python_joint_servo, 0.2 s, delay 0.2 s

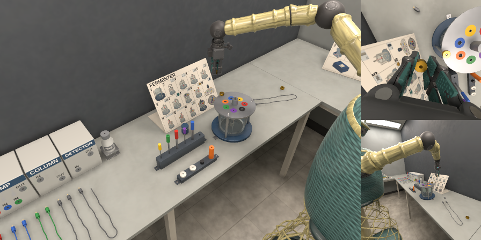R joints 111 25 59 76 -66 -75 -16, 894 -124 290, 0 -1 -100, -85 53 0, 23. Torso joints 724. Base. Camera -34 775 1112, 60 -42 -68, -59 -80 -3
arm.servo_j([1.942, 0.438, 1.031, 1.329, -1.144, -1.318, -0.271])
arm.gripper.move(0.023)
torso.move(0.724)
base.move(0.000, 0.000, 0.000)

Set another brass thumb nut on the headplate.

arm.servo_j([1.955, 0.508, 1.040, 1.458, -1.183, -1.306, -0.514])
arm.gripper.move(0.000)
